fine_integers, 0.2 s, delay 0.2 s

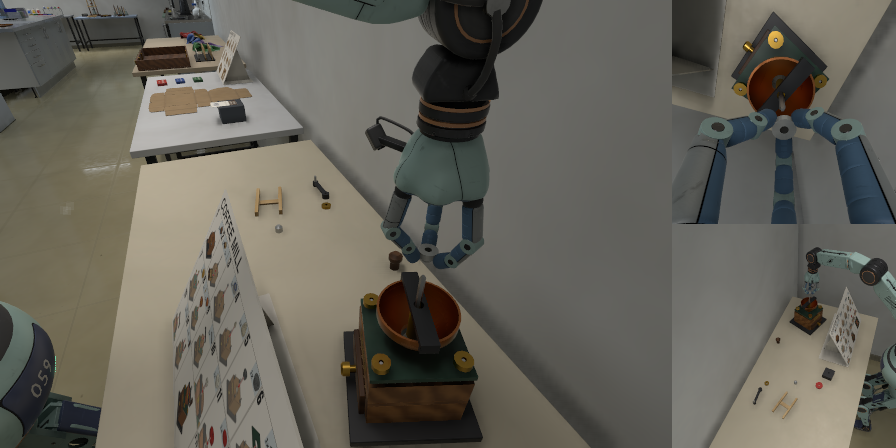R 595 -196 1043, 4 4 -100, 98 -17 3, 18, tips 0 -17 146, 14 9 147, -16 9 146. Base. Camera 378 -449 1303, 30 76 -57, 93 -37 -1
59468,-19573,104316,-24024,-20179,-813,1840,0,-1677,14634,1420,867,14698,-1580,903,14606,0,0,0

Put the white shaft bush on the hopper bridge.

59495,-19586,102421,-23934,-20283,-811,339,0,-806,14246,423,299,14235,-584,349,14111,-2,21,0
